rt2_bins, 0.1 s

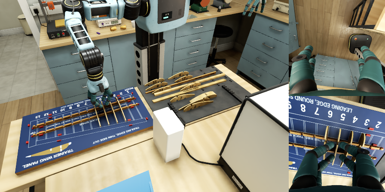R 324 -559 936, 0 -1 -100, -1 100 -1, 11, tips 19 -14 131, 19 13 131, -19 14 131, -19 -14 131. L 303 505 1111, 0 0 -100, 0 -100 0, 112, tips 19 66 131, 19 -66 131, -19 -66 131, -19 66 131. Base. Camera 931 -715 1482, -64 40 -66, 55 83 -3

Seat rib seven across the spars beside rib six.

0 134 143 128 128 128 142 230 128 128 128 128 128 128 128 128 128 128 128 128 128 128 128 128 128 128 0 128 128 128 128 128 128 128 128 128 128 128 128 128 128 128
